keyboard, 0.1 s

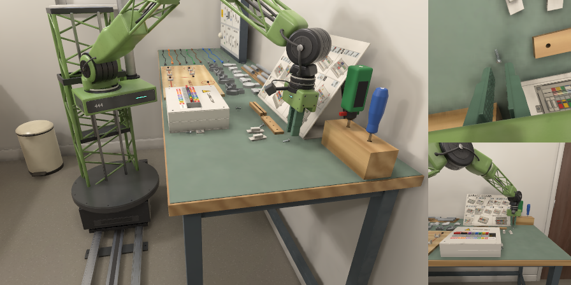R 221 355 761, -6 100 -1, -20 0 98, 17. Base. Camera 377, 0 45 90, 100 0 0

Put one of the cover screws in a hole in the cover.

> f3
